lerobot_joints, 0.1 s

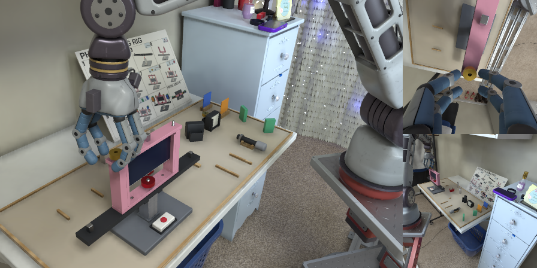R joints 1 35 77 6 65 -147, 932 13 1071, 6 9 -99, -81 59 0, 31, tips 18 -23 146, 18 24 147, -18 23 146, -18 -23 146. Torso joints 420. Base. Camera 940 519 1429, -28 -80 -52, -96 28 7
{"j1.pos": 0.8, "j2.pos": 34.9, "j3.pos": 77.0, "j4.pos": 5.6, "j5.pos": 64.6, "j6.pos": -146.8, "grip.pos": 25, "thumb_x.pos": 18.3, "thumb_y.pos": -23.4, "thumb_z.pos": 146.5, "index_x.pos": 18.4, "index_y.pos": 23.7, "index_z.pos": 146.8, "middle_x.pos": -18.4, "middle_y.pos": 23.4, "middle_z.pos": 146.3, "ring_x.pos": -18.4, "ring_y.pos": -23.0, "ring_z.pos": 146.4, "t1.pos": 419.8, "forward.pos": 0.0, "left.pos": 0.0, "turn_left.pos": 0.0}

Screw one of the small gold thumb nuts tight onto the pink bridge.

{"j1.pos": 0.7, "j2.pos": 34.9, "j3.pos": 77.0, "j4.pos": 5.5, "j5.pos": 64.7, "j6.pos": -147.0, "grip.pos": 25, "thumb_x.pos": 18.3, "thumb_y.pos": -23.2, "thumb_z.pos": 146.5, "index_x.pos": 18.4, "index_y.pos": 23.6, "index_z.pos": 146.8, "middle_x.pos": -18.4, "middle_y.pos": 23.5, "middle_z.pos": 146.3, "ring_x.pos": -18.4, "ring_y.pos": -22.5, "ring_z.pos": 145.6, "t1.pos": 419.8, "forward.pos": -0.1, "left.pos": 0.1, "turn_left.pos": 0.0}
